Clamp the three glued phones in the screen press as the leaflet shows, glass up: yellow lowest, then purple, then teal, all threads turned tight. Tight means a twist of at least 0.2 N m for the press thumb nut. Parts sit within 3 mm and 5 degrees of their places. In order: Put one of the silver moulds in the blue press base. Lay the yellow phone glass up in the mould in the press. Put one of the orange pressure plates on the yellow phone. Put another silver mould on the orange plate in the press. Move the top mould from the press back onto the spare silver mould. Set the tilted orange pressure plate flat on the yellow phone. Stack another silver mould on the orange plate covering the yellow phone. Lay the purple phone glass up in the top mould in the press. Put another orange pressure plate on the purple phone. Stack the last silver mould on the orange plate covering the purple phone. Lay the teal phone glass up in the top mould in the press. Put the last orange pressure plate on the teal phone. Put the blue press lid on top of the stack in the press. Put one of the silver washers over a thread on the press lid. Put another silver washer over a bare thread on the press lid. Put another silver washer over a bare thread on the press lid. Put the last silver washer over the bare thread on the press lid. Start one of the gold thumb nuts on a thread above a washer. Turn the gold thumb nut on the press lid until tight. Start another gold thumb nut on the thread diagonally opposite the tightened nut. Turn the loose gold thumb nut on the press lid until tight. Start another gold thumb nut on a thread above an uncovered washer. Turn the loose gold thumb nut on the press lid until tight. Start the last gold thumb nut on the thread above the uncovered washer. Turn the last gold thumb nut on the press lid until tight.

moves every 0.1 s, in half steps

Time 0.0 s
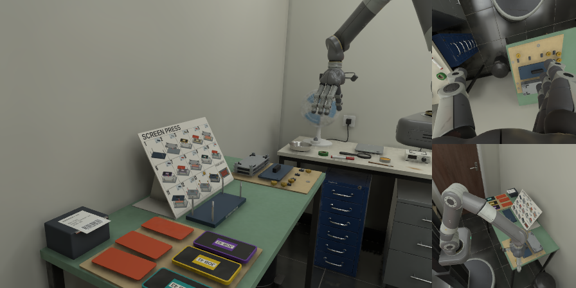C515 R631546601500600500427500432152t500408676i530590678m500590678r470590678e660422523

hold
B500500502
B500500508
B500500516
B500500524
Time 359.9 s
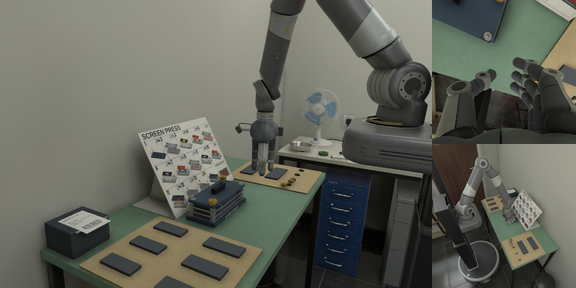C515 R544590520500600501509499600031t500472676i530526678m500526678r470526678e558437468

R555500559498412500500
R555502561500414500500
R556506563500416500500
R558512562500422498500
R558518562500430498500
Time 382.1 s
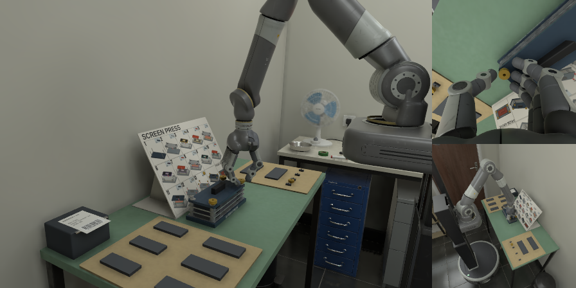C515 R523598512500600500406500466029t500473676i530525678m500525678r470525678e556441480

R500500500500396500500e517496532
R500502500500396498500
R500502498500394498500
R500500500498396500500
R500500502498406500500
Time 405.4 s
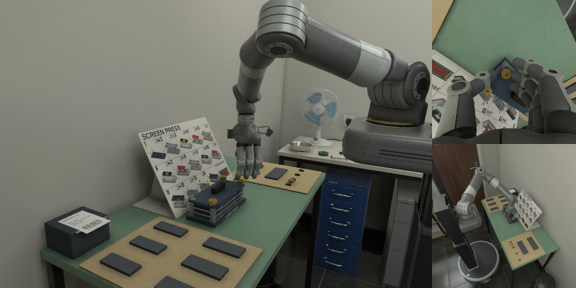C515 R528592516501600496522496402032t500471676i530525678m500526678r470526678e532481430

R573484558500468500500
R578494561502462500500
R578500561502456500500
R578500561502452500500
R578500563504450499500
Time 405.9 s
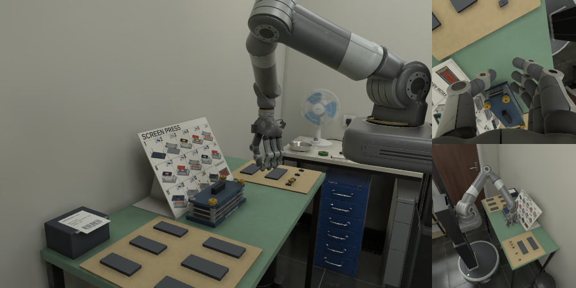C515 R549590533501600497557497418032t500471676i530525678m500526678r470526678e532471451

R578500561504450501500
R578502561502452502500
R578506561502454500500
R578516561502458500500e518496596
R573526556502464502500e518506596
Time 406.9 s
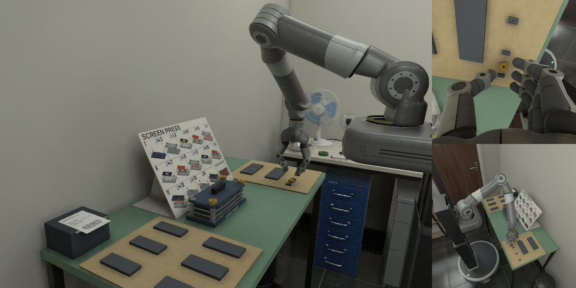C515 R582605559500600499593500464032t500471676i530525678m500526678r470526678e538473497

R500506500502500500500
hold
hold
hold
hold
hold
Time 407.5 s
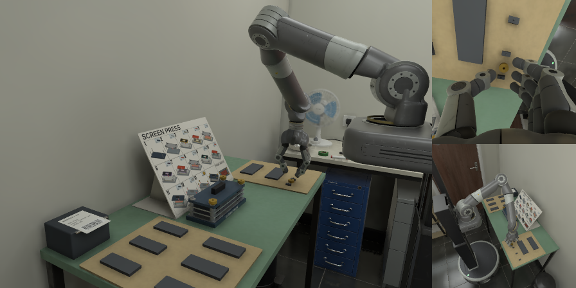C515 R582606559500600500593500464032t500471676i530525678m500526678r470526678e538474497

R500520498
R502538498
R502536500
R500522500
R500514500
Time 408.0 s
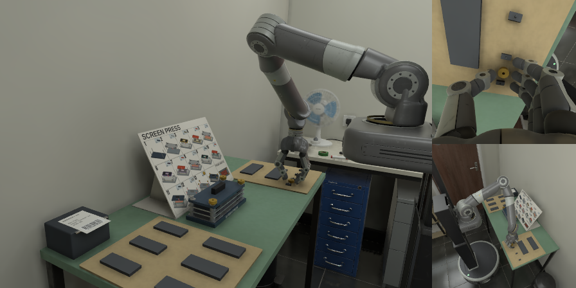C515 R582613559500600500593500464032t500471676i530525678m500526678r470526678e537479500

R500512500
R500510500
R500506500
hold
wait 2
Rt500505500i500495500m500494500r500495500
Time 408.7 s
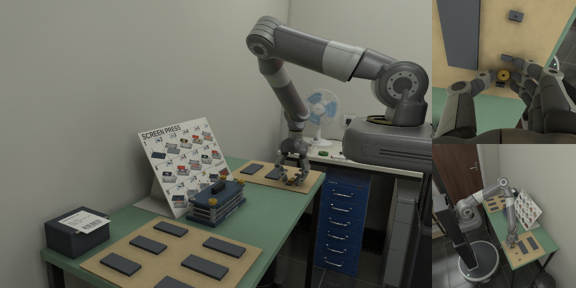C515 R582615559500600500593500464031t500472676i530525678m500526678r470526678e537480501

hold
Ri500495500r500495500
Rt500505500i500496500m500495500r500495500
Rt500504499i500498499m500497499r500498499
Rt500511496i500494498m500493497r500495498
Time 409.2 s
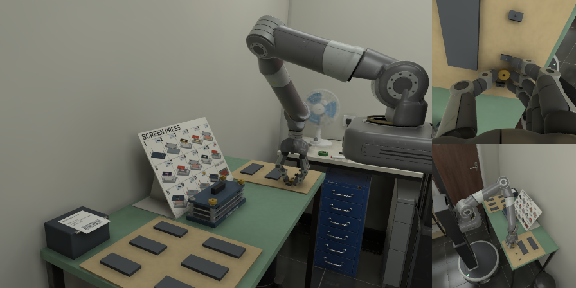C515 R582615559500600500593500463023t500476676i530521678m500522679r470519678e537480501

R500502500t500518493i500491497m500489496r500493497
Rt500516494i500491497
R500500500i500490497m500486496r500495499
R498496500t500512495i500492497
R498492500t500510496i500494498m500485495r500499500
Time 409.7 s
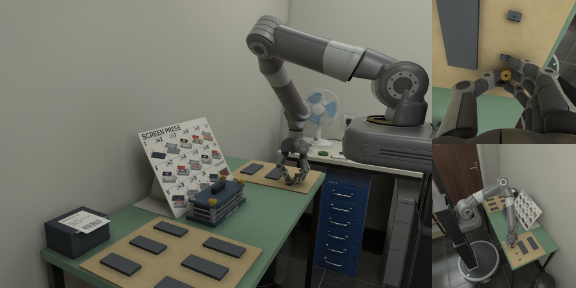C515 R582614559500600500593500463020t500481674i530516676m500525679r470511675e537480500

R498486500t500508497i500497499m500485495r500501500
R498474502i500498500
R500462502t500507498i500498500
R497448496t500506498m500484495r500501501
R493432493
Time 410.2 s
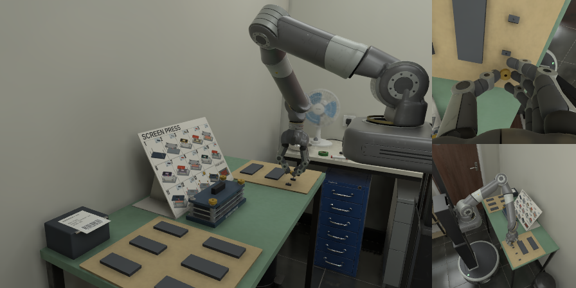C515 R581604559500600500593500464021t500480675i530513676m500524679r470513676e538473497

R477424483500486500500t500506498m500486496r500501501e506444445
R457428466500462500500t500505498i500501500m500488496
R440444450500434498500r500501500
R431466443500412498500t500504498
R429486444498400498500m500487496
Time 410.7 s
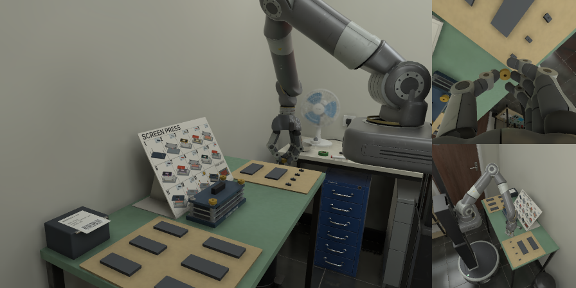C515 R567589547500600501598500520021t500479675i530514676m500523679r470514676e542455478

R432496449498396498500t500506498
R436500453500396500500t500508498i500499500m500487496r500499500
R443500454500398500500t500509497
R447498455500398500500
R447500457498398500500e527472490
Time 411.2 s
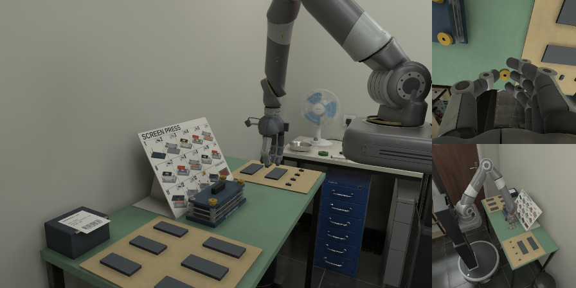C515 R550589534500600501535499594021t500479675i530513676m500523679r470513676e551444471

R450500459498398500500t500508498e523476495
R450500461500398500500t500507498
R450498461500396502500i500501500r500501500
R452500463500396502500t500506498m500489496
R452500463500398500500
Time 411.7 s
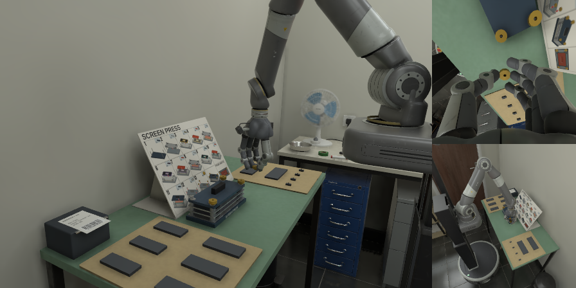C515 R536589523499600501439498579021t500479675i530514676m500523679r470514676e558438471

R452498463500398500500m500488496
R454498462500398502500
R454500462498398502500e507496509
R452500463498398500500e501500506
R450500461500398500500
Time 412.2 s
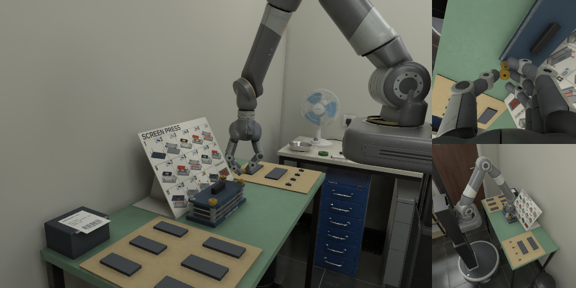C515 R523589512498600500400498491021t500479675i530514676m500523679r470514676e560436474

R452500463500398502500
R452500463498396502500
R450500461498396500500
R447500457500398500500
R445500455500398502500
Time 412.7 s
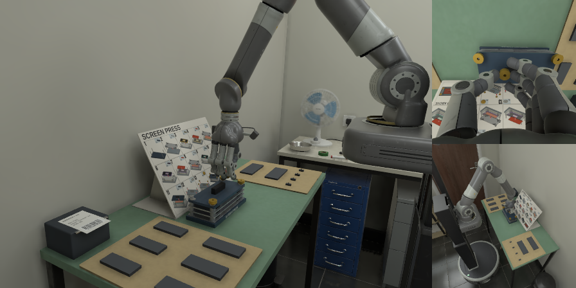C515 R510589502499600498446498416021t500479675i530514676m500523679r470514676e559437478

R443498456498398502500e483514507
R439500454498398500500e479520505
R434500447500396500500
R431500445500400500500
R427500442498408500500
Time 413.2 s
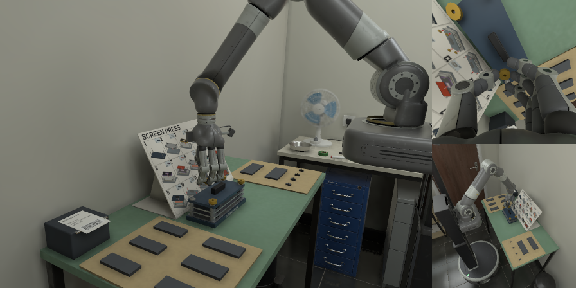C515 R491589487502600497550497413021t500479675i530514676m500523679r470514676e553443480

R436504449498430502500
R452510463500458502500
R472508478500482502500
R491502491
R500500498
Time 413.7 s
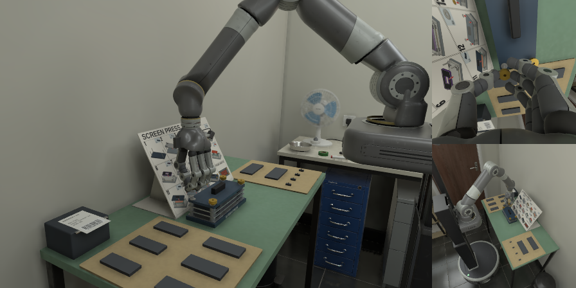C515 R481590479502600498572497431021t500479675i530514676m500523679r470514676e548449480

R502500500500500500500
hold
hold
hold
hold
R500508500
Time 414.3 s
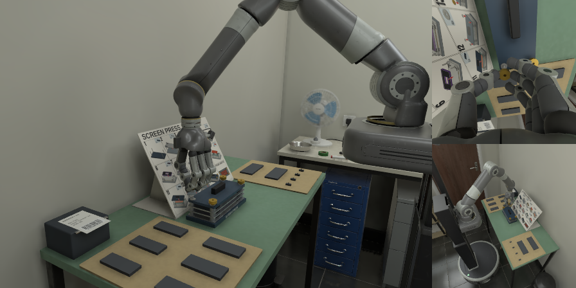C515 R481591479502600498572497431021t500479675i530514676m500523679r470514676e548449479

R500516500
R500520502498498500500
R500520502
R500516500
R500512498
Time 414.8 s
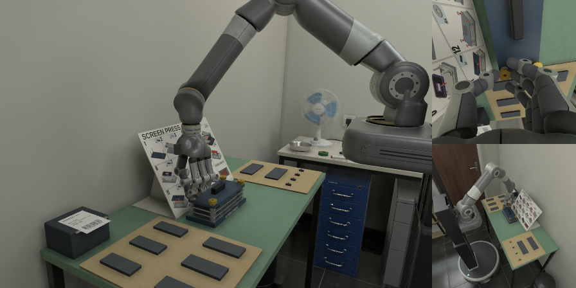C515 R481596479502600497573496432021t500479675i530514676m500523679r470514676e545452481

R500510500
R500508500
R500504500
R500502500500506500500
R500502500500534500500e497498480
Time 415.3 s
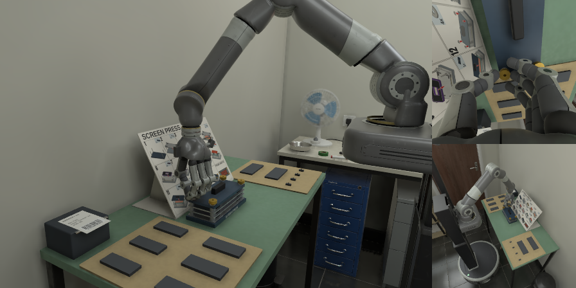C515 R481598479502600497572496430021t500479675i530514676m500523679r470514676e544454481

R502502500500564500500
R502500500502588500500
R502500502500604500500
R504500501500608500500
R504500499500610500500
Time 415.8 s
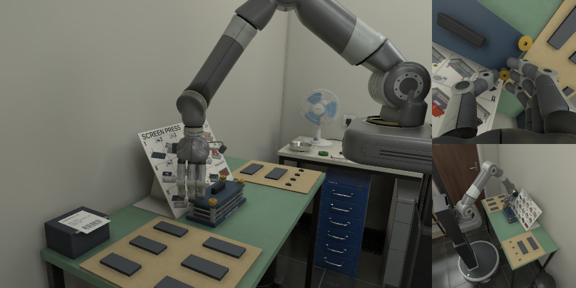C515 R482598479499600496484496401020t500479675i530514676m500522678r470514676e544452472

R502500500500610500500e494498446
R502500500502608500500
R502500500502608500500
R502500500500608500500
R502500498500608500500
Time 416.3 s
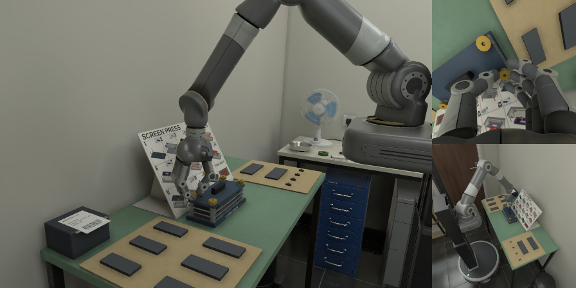C515 R482598479497600499406497466020t500479675i530514676m500522678r470514676e543452457

R502500498502608500500
R502500498502608500500e494520434
R502502498500608500500
R500500498500608500500
R500500498500610500500e494532434
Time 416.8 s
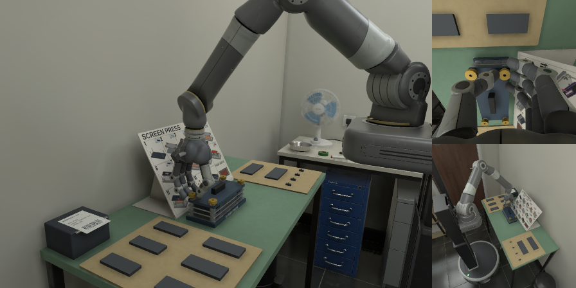C515 R482598479498600503425497566020t500479675i530514676m500522678r470514676e541457440

R500502498500610500500
R500500498502608500500
R500500500502608500500
R498502500500608500500
R498500500500608502500e495548454
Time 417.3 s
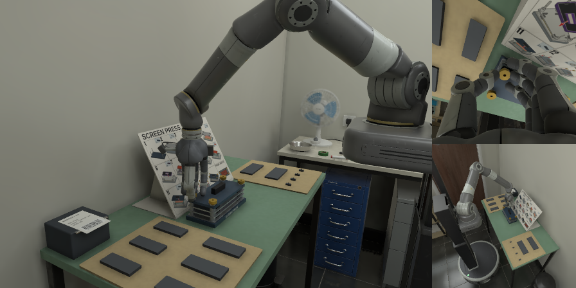C515 R482598479502600503521497598020t500479675i530514676m500522678r470514676e540468425

R498500500500608500500
R498500500500608500500
R498502502500610500500
R500500502500610500500
R500500502502608500500e496550472
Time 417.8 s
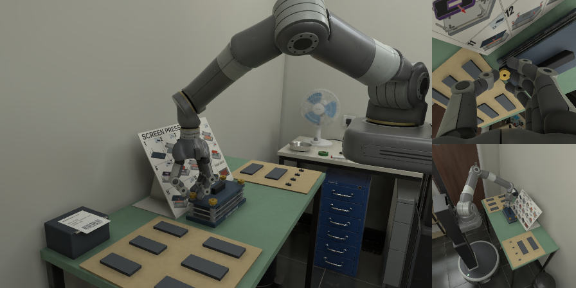C515 R481598479504600500596496529020t500479675i530514676m500522678r470514676e539481416

R500502502502608500500
R500500502500608500500
R500500502500610502500
R500502502500608500500e501548480
R502500502500594500500
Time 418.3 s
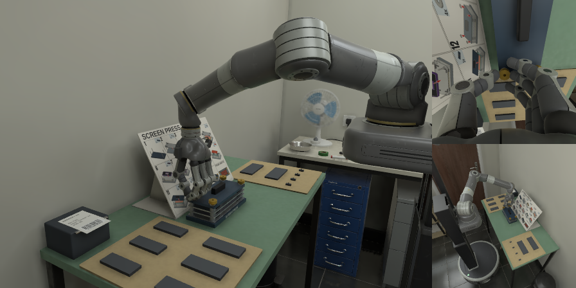C515 R481598479503600498579497439020t500479675i530514676m500522678r470514676e539494409

R502500502500576500500
R500500502500544500500
hold
hold
R502498500502482502500t500504499m500491497
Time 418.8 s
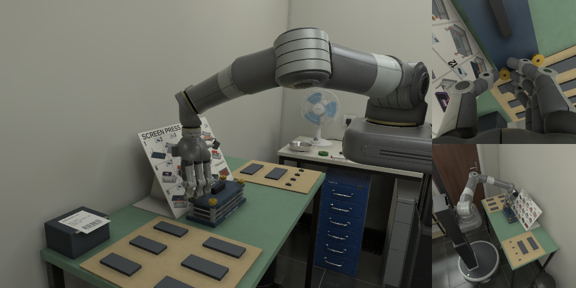C515 R482598479502600497554497416020t500479675i530514676m500522678r470514676e539498408

R504496497507460503500t500501500m500497499
R504496497505432503500t500499500i500501500m500501500r500501500
R502496498500408502500t500499499i500502500m500502500r500503500e501462510
R500498500500396500500t500498499i500504500m500504500r500504500
R500500500500394500500t500497499i500505500m500504500r500504500
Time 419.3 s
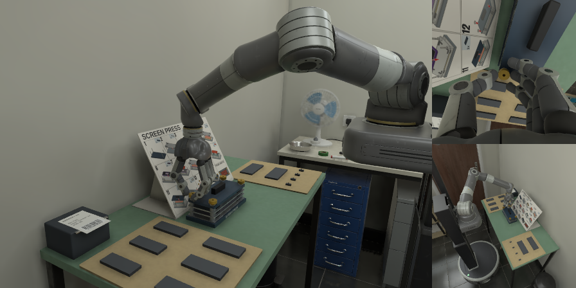C515 R482597479500600500598500479026t500475676i530516676m500524678r470517676e540490409

R500500498500394500500m500502500r500503500
R502498502500392500500i500505501r500505501
R500498500500394500500t500499500i500505501r500505501e500454530
R500498500500394500500r500505501
R500500500500394500500t500500501i500503501m500499500
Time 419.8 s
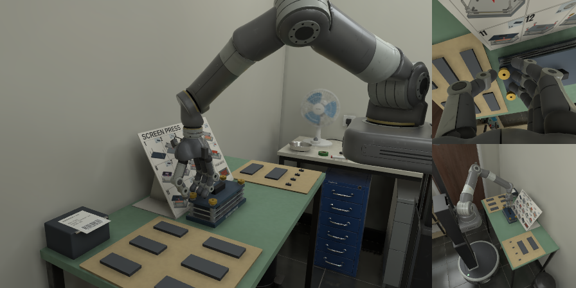C515 R482597479500600500568500574030t500473675i530523677m500526679r470523677e540476418

R500498500500394500500i500502501r500502501e499462536
R500498502500392500500
R500500500500394500500
R500500500500394500500
R502498500500394500500e502468542
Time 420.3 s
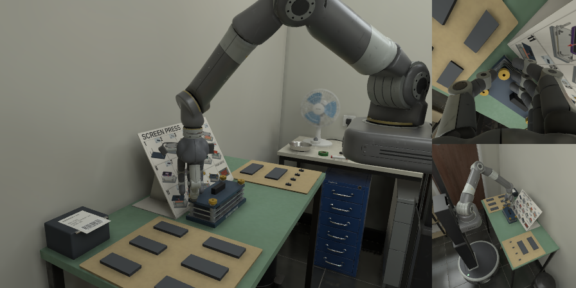C515 R482597479500600500470500596029t500473676i530524678m500525678r470525678e540465430

R502498500500394500500
R500500500500394500500
R500500502500394498500
R500498502500394498500
R500498500500394500500e505480546
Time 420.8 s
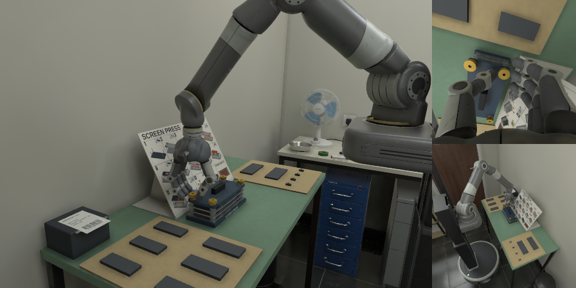C515 R482597479500600500403500523029t500473676i530524678m500525678r470525678e541457443

R500500500498394500500
R500500500500394500500
R500500502500394500500e504488542
R502500500500394500500
R500500500500394500500
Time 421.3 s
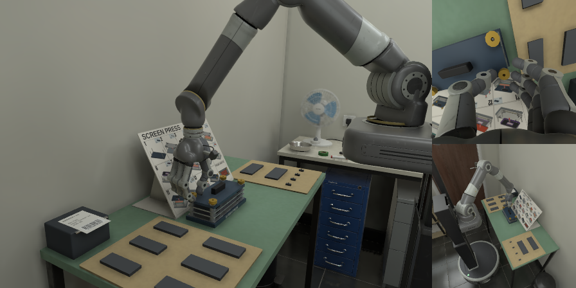C515 R482597479500600500431500427029t500473676i530524678m500525678r470525678e542453456

R500500500500394498500
R500500500500394498500
R500500500500394500500e504496542
R500502500498396500500
R500502500498408500500
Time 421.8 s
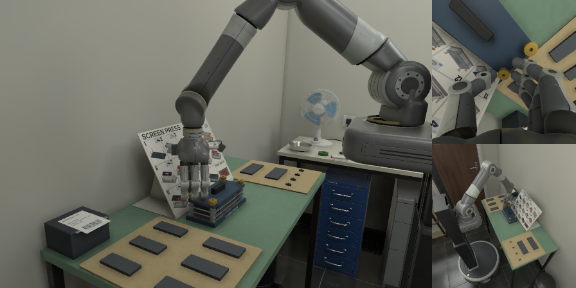C515 R482598479500600500526500403029t500473676i530524678m500525678r470525678e543452469

R500502502500424500500
R500500500500454500500
hold
hold
Rt500504500i500497500m500496500r500496500
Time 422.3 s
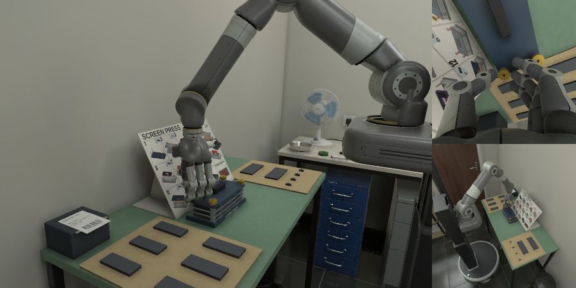C515 R482598479500600500552500415029t500473676i530524678m500525678r470525678e544452474

R502500500500500500500t500506500i500495500m500494500r500495500
Rr500495500
Rt500502499i500500499m500499499r500499500
R500500500t500506497i500499499m500497498r500498499
Rt500510496i500498499m500495498r500497499
R500498500500504500500t500510496i500497499m500494498r500496498
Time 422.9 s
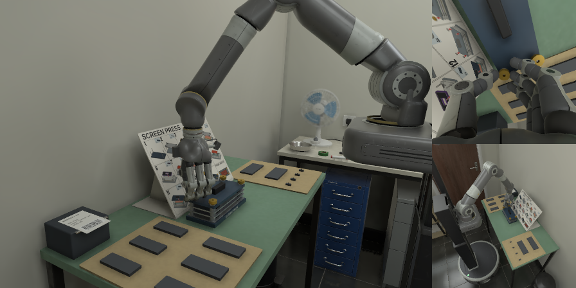C515 R482598479500600500552500415021t500477675i530520677m500521678r470519678e544452474

R502498500500532500500t500511496i500496499m500493498r500496498e499498480
R502498498500564500500
R502498498500588500500t500511496i500497499m500491497
R502498498500604500500i500498500r500499500
R502498498500612500500e494504446
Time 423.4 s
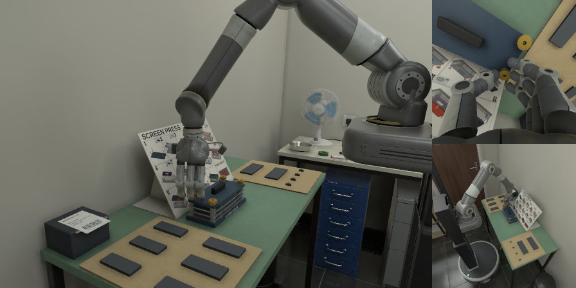C515 R482598479500600500479500402020t500479675i530515676m500522678r470515676e543452466

R499498496500614500500
R499498496502614500500t500509497
R500498498502612500500
R500498498500612500500t500508498i500501501m500491498
R498498498500612500500m500492498r500501501
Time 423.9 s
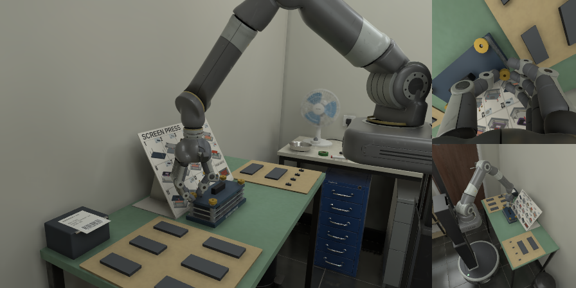C515 R482598479500600500403500474020t500479675i530516677m500522678r470515676e541454452

R498498500500612500500t500507498i500501500e494518444
R498500498500612500500
R498500500502610500500t500506498i500501500m500494498
R500500500502610500500t500505498r500501500
R500500500500612502500e498528446
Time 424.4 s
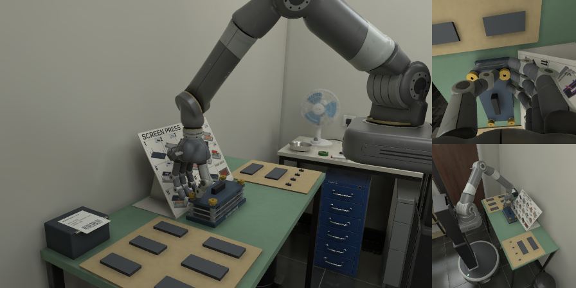C515 R482598479500600500432500574020t500479676i530517677m500522678r470516677e540460438

R500500502500612500500t500504498i500501500
R500500502500612500500
R500500502502612500500m500493498
R500500502502610500500t500507498m500493498
R500500502500610500500t500508498i500499500m500492498r500499500e499544452
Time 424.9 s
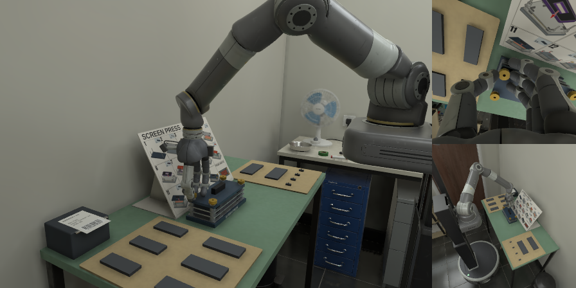C515 R482598479500600500534500594020t500478676i530517677m500522678r470517677e539470424

R502500500500610500500t500509497
R502500500500608500500t500508497
R502500502500606500500t500507498
R502500502500606500500t500506498i500501500m500493498
R502500502500606500500t500505498r500501500e503550465
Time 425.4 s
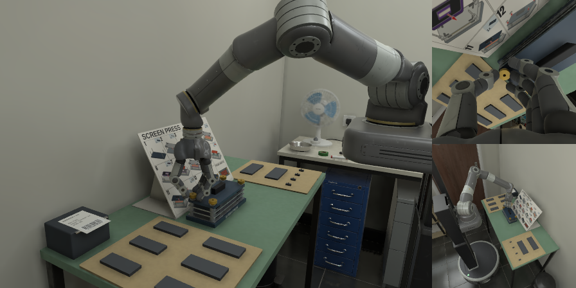C515 R482598479500600500598500518020t500478676i530517677m500522679r470516677e539482414

R502500500500606500500m500494498
R502500500500606500500t500505498
R502500500500606500500
R502500500500600500500t500506498m500493498
R502500500500588500500t500507498e503544481
